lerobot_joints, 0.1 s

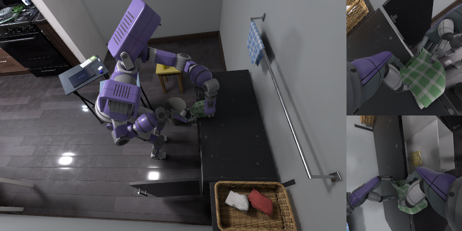R joints 3 11 -28 130 -37 -40 169, 421 -60 835, 84 53 9, 41 -53 -74, 30, tips 15 25 124, 21 70 126, 4 69 125, -13 70 122. L joints 94 7 -70 75 -114 88 152, 504 -47 826, 0 44 -90, 0 90 44, 30, tips 15 -24 124, 21 -69 125, 4 -69 125, -13 -70 122. Torso joints 384. Base. Camera 439 -645 1750, -15 52 -84, 99 4 -15
{"right_j1.pos": 2.8, "right_j2.pos": 10.7, "right_j3.pos": -27.6, "right_j4.pos": 129.8, "right_j5.pos": -36.9, "right_j6.pos": -39.8, "right_j7.pos": 169.4, "right_grip.pos": 31, "right_thumb_x.pos": 15.0, "right_thumb_y.pos": 24.5, "right_thumb_z.pos": 124.0, "right_index_x.pos": 21.0, "right_index_y.pos": 69.7, "right_index_z.pos": 125.5, "right_middle_x.pos": 4.1, "right_middle_y.pos": 68.5, "right_middle_z.pos": 125.3, "right_ring_x.pos": -12.5, "right_ring_y.pos": 70.0, "right_ring_z.pos": 121.7, "left_j1.pos": 94.2, "left_j2.pos": 6.7, "left_j3.pos": -70.0, "left_j4.pos": 74.7, "left_j5.pos": -113.7, "left_j6.pos": 88.3, "left_j7.pos": 151.6, "left_grip.pos": 32, "left_thumb_x.pos": 15.1, "left_thumb_y.pos": -23.8, "left_thumb_z.pos": 124.3, "left_index_x.pos": 21.0, "left_index_y.pos": -69.2, "left_index_z.pos": 125.4, "left_middle_x.pos": 4.2, "left_middle_y.pos": -69.0, "left_middle_z.pos": 125.1, "left_ring_x.pos": -12.6, "left_ring_y.pos": -69.7, "left_ring_z.pos": 121.8, "t1.pos": 384.3, "forward.pos": 0.0, "left.pos": 0.0, "turn_left.pos": 0.0}

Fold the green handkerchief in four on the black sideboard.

{"right_j1.pos": 3.5, "right_j2.pos": 10.8, "right_j3.pos": -27.2, "right_j4.pos": 128.7, "right_j5.pos": -36.8, "right_j6.pos": -39.0, "right_j7.pos": 169.7, "right_grip.pos": 40, "right_thumb_x.pos": 14.9, "right_thumb_y.pos": 24.7, "right_thumb_z.pos": 124.0, "right_index_x.pos": 21.1, "right_index_y.pos": 70.5, "right_index_z.pos": 125.4, "right_middle_x.pos": 3.1, "right_middle_y.pos": 87.6, "right_middle_z.pos": 127.5, "right_ring_x.pos": -12.5, "right_ring_y.pos": 70.0, "right_ring_z.pos": 121.7, "left_j1.pos": 94.3, "left_j2.pos": 6.4, "left_j3.pos": -70.0, "left_j4.pos": 74.0, "left_j5.pos": -113.6, "left_j6.pos": 88.2, "left_j7.pos": 151.2, "left_grip.pos": 32, "left_thumb_x.pos": 14.4, "left_thumb_y.pos": -23.3, "left_thumb_z.pos": 124.0, "left_index_x.pos": 21.1, "left_index_y.pos": -69.6, "left_index_z.pos": 125.3, "left_middle_x.pos": 4.3, "left_middle_y.pos": -69.1, "left_middle_z.pos": 125.0, "left_ring_x.pos": -12.5, "left_ring_y.pos": -69.8, "left_ring_z.pos": 121.7, "t1.pos": 384.2, "forward.pos": -0.1, "left.pos": 0.0, "turn_left.pos": 0.0}
